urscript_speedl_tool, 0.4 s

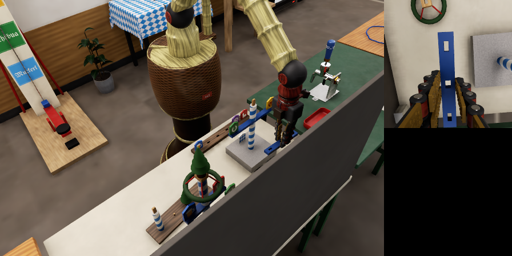R 248 784 720, 0 100 -1, -58 1 82, 21. Base. Camera 1012, -7 69 72, 99 10 0

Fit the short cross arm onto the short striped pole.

speedl(in_tool([0.017, 0.153, -0.172, 0.00, -0.01, -0.07]), a=5)
rq_move(255)
set_base([0.000, 0.000, 0.000])
